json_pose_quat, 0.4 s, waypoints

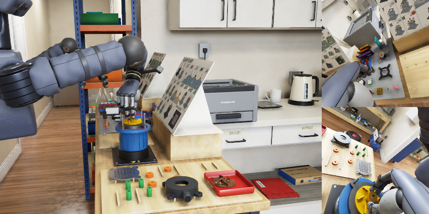R 475 -80 174, -3 -3 -100, -73 -68 4, 21, tips 15 28 124, 24 64 126, 6 64 126, -10 40 66, -22 39 60. L 471 305 240, 0 0 -100, -100 0 0, 96, tips 15 12 123, 21 -106 124, 4 -106 125, -13 -107 122, -28 -104 102. Base. Camera -62 -1149 446, 52 83 -20, 85 -53 -1
{"right": {"position": [0.475, -0.080, 0.174], "rotation": [0.020, 0.917, -0.397, -0.007], "gripper": 0.021, "thumb": [0.015, 0.028, 0.124], "index": [0.024, 0.064, 0.126], "middle": [0.006, 0.064, 0.126], "ring": [-0.010, 0.040, 0.066], "little": [-0.022, 0.039, 0.060]}, "left": {"position": [0.471, 0.305, 0.240], "rotation": [0.000, 0.707, -0.707, 0.000], "gripper": 0.096, "thumb": [0.015, 0.012, 0.123], "index": [0.021, -0.106, 0.124], "middle": [0.004, -0.106, 0.125], "ring": [-0.013, -0.107, 0.122], "little": [-0.028, -0.104, 0.102]}, "base": [0.000, 0.000, 0.000]}

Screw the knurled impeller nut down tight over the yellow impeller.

{"right": {"rotation": [0.014, 0.755, -0.655, -0.009], "gripper": 0.004, "thumb": [0.016, 0.036, 0.123], "index": [0.023, 0.057, 0.124], "middle": [0.006, 0.060, 0.124], "ring": [-0.010, 0.040, 0.063], "little": [-0.021, 0.040, 0.058]}}
